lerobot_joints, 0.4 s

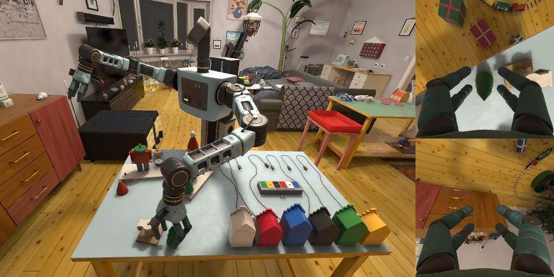R joints 112 69 -93 97 81 -86 -32, 554 -387 303, 45 -12 -88, 47 87 12, 40, tips 18 -28 131, 19 28 131, -19 27 131, -19 -27 131. L joints 80 54 -89 70 -100 71 -54, 593 392 62, 19 6 -98, 30 -96 0, 44, tips 18 30 131, 19 -31 131, -19 -31 131, -19 31 131. Torso joints 633. Base. Camera 790 694 607, -66 -57 -49, -67 74 5
{"right_j1.pos": 112.4, "right_j2.pos": 68.9, "right_j3.pos": -92.9, "right_j4.pos": 97.5, "right_j5.pos": 81.4, "right_j6.pos": -86.2, "right_j7.pos": -32.2, "right_grip.pos": 35, "right_thumb_x.pos": 18.1, "right_thumb_y.pos": -28.0, "right_thumb_z.pos": 130.9, "right_index_x.pos": 18.6, "right_index_y.pos": 27.8, "right_index_z.pos": 131.1, "right_middle_x.pos": -18.6, "right_middle_y.pos": 27.3, "right_middle_z.pos": 130.9, "right_ring_x.pos": -18.6, "right_ring_y.pos": -27.4, "right_ring_z.pos": 131.1, "left_j1.pos": 79.9, "left_j2.pos": 53.6, "left_j3.pos": -89.3, "left_j4.pos": 70.3, "left_j5.pos": -100.1, "left_j6.pos": 71.2, "left_j7.pos": -54.2, "left_grip.pos": 40, "left_thumb_x.pos": 18.5, "left_thumb_y.pos": 29.6, "left_thumb_z.pos": 131.2, "left_index_x.pos": 18.6, "left_index_y.pos": -30.9, "left_index_z.pos": 131.3, "left_middle_x.pos": -18.6, "left_middle_y.pos": -30.9, "left_middle_z.pos": 131.1, "left_ring_x.pos": -18.6, "left_ring_y.pos": 31.0, "left_ring_z.pos": 131.2, "t1.pos": 632.6, "forward.pos": 0.0, "left.pos": 0.0, "turn_left.pos": 0.0}

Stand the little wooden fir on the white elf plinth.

{"right_j1.pos": 112.4, "right_j2.pos": 68.9, "right_j3.pos": -92.9, "right_j4.pos": 97.5, "right_j5.pos": 81.4, "right_j6.pos": -86.2, "right_j7.pos": -32.2, "right_grip.pos": 35, "right_thumb_x.pos": 18.1, "right_thumb_y.pos": -28.4, "right_thumb_z.pos": 130.9, "right_index_x.pos": 18.6, "right_index_y.pos": 27.5, "right_index_z.pos": 131.4, "right_middle_x.pos": -18.6, "right_middle_y.pos": 27.6, "right_middle_z.pos": 131.0, "right_ring_x.pos": -18.6, "right_ring_y.pos": -26.9, "right_ring_z.pos": 130.9, "left_j1.pos": 77.9, "left_j2.pos": 52.8, "left_j3.pos": -89.7, "left_j4.pos": 69.0, "left_j5.pos": -100.7, "left_j6.pos": 68.5, "left_j7.pos": -54.3, "left_grip.pos": 6, "left_thumb_x.pos": 18.5, "left_thumb_y.pos": 10.7, "left_thumb_z.pos": 126.7, "left_index_x.pos": 18.6, "left_index_y.pos": -5.4, "left_index_z.pos": 124.3, "left_middle_x.pos": -18.6, "left_middle_y.pos": -5.3, "left_middle_z.pos": 124.3, "left_ring_x.pos": -18.6, "left_ring_y.pos": 5.3, "left_ring_z.pos": 124.3, "t1.pos": 632.6, "forward.pos": 0.0, "left.pos": 0.0, "turn_left.pos": 0.0}
